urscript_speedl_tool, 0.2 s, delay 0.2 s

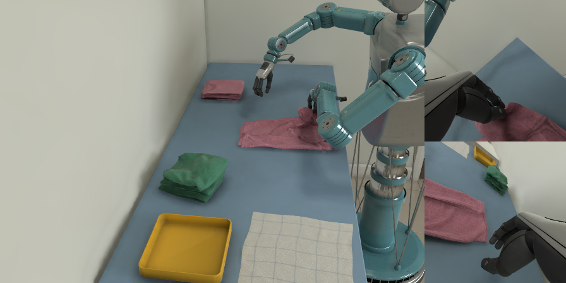R 202 835 1809, 0 100 -1, -72 0 -69, 30, tips 15 24 124, 21 69 125, 4 69 125. L 416 885 1716, -3 96 28, 10 28 -96, 0, tips 15 -40 125, 22 -51 126, 3 -48 125. Base. Camera 966, -2 52 86, 100 4 0

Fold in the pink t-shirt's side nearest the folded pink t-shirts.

speedl(in_tool([0.000, 0.000, 0.000, 0.00, 0.00, 0.00]), a=5) # right
rq_move(176) # right
set_thumb([0.000, 0.000, 0.000]) # right
set_index([0.000, 0.000, 0.000]) # right
set_middle([0.000, 0.000, 0.000]) # right
speedl(in_tool([-0.023, 0.075, -0.027, 0.43, -0.01, 0.00]), a=5) # left
rq_move(255) # left
set_thumb([0.000, 0.000, 0.000]) # left
set_index([0.000, 0.000, 0.000]) # left
set_middle([0.000, 0.000, 0.000]) # left
set_base([0.000, 0.000, 0.00])
